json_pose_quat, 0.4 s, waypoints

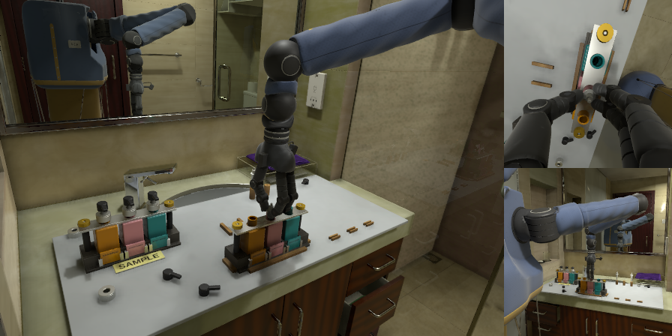R 690 -317 950, -1 0 -100, -100 -2 1, 14, tips 0 -19 177, 15 17 178, -15 17 178. Base. Camera 192 242 1348, 67 -65 -37, -68 -73 6
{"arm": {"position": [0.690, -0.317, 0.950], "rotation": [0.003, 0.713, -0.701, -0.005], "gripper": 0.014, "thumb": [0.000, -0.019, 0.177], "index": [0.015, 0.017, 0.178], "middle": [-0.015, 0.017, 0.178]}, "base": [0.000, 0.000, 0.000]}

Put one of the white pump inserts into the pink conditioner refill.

{"arm": {"position": [0.690, -0.317, 0.947], "rotation": [0.001, 0.712, -0.703, -0.004], "gripper": 0.000, "thumb": [0.000, -0.016, 0.176], "index": [0.015, 0.015, 0.177], "middle": [-0.015, 0.014, 0.178]}}
